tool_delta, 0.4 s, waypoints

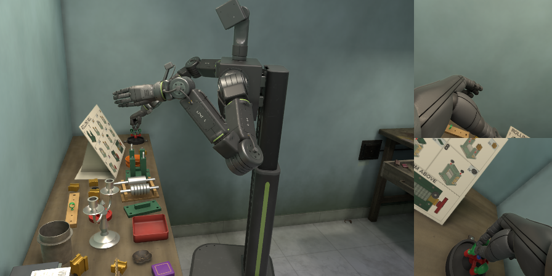R -378 601 1822, -6 100 0, -100 -6 6, 0, tips 13 33 104, 15 44 106, 5 36 60, -8 34 53, -18 33 48. L -248 245 1115, -59 31 75, 79 -1 62, 81, tips 13 10 103, 18 -89 104, 3 -90 105, -11 -90 102, -24 -88 86. Base. Camera 689, 2 33 94, 100 -5 0

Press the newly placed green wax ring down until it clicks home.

R500497512501500500500t501507497i501491497m501500496r500500497l501501497 L500500501500500500500 B500500500
